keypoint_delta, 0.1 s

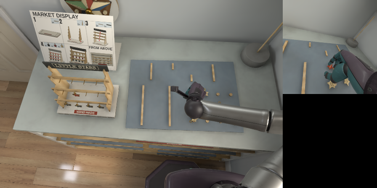R 195 907 381, -17 96 21, 59 -7 81, 13, tips 16 27 124, 15 67 126, 6 43 74, -10 40 66, -22 39 59. Base. Camera 988, -3 92 38, 100 4 0

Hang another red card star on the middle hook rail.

R544527522476493511491496511t499499500i500500500m500501500r500500500l500500500 B500500500
